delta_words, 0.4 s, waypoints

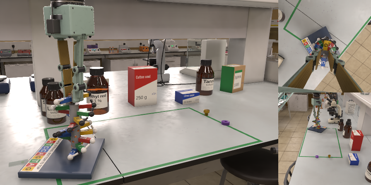R -192 181 716, 0 100 0, 79 0 -61, 29. Base. Camera 1296, 0 24 97, 100 -1 0

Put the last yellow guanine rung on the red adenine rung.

R down 11 close 29 B500500500
